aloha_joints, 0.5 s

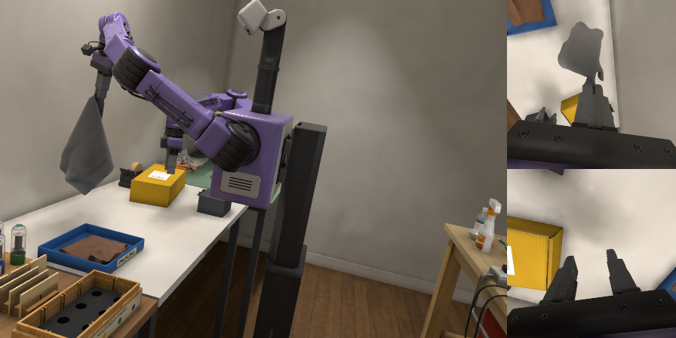R joints 116 56 65 131 -53 -94 68, 378 -170 181, 0 0 -100, -52 86 0, 44. L joints 121 13 87 65 -29 -120 -19, 561 28 428, 17 -7 -98, 90 -39 18, 2. Torso joints 765. Base. Camera -146 1205 554, 15 -96 -22, -97 -19 17
[2.108, 0.235, 1.520, 1.132, -0.507, -2.097, -0.338, 0.03, 2.023, 0.977, 1.142, 2.283, -0.922, -1.643, 1.186, 0.46, 0.765, 0.000, 0.000, 0.000]

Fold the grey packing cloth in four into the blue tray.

[2.054, 0.210, 1.614, 1.116, -0.542, -2.162, -0.592, 0.03, 2.025, 0.978, 1.143, 2.284, -0.919, -1.645, 1.186, 0.46, 0.764, 0.000, 0.000, 0.000]
